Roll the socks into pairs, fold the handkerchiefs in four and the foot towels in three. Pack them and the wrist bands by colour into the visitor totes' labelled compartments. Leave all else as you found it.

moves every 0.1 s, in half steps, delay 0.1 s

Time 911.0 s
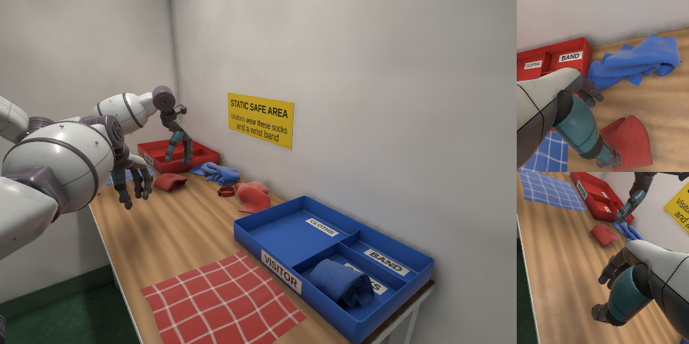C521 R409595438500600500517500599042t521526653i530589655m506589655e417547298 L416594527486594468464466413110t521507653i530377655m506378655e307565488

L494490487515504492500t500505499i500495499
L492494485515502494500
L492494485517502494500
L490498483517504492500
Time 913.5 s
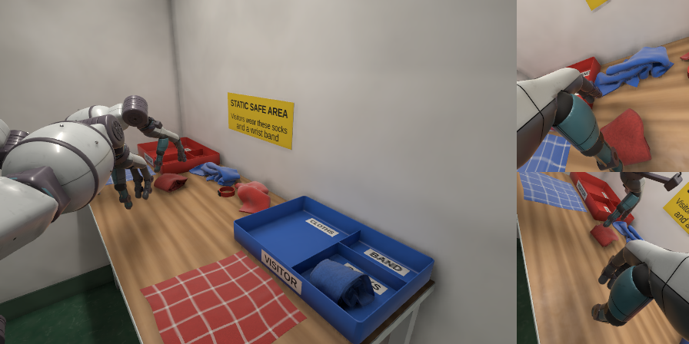C521 R409595438500600500517500599042t521526653i530589655m506589655e417547298 L411596518500600500456500410119t521514652i530370653m506370655e289575483

L499510494
L498510496
L498510496
L498510496
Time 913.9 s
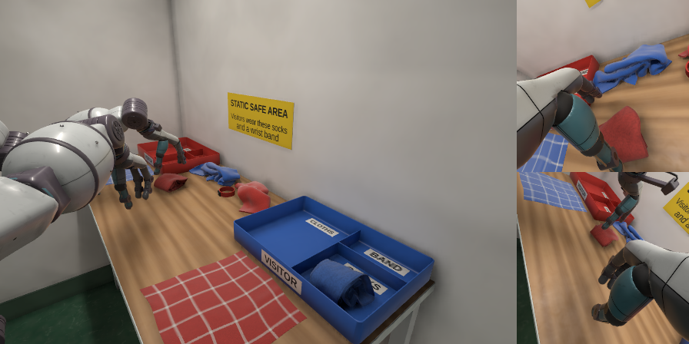C521 R409595438500600500517500599042t521526653i530589655m506589655e417547298 L411598517500600500456500410119t521514652i530370653m506370655e288576482

L498512496e494500501
L498512496
L498512496
L498512496
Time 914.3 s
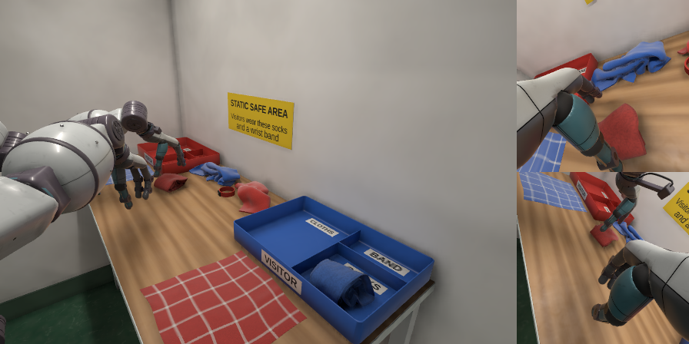C521 R409595438500600500517500599042t521526653i530589655m506589655e417547298 L411600516500600500456500410119t521514652i530370653m506370655e287576482

L498512496
L498510496
L498512496
L500512498
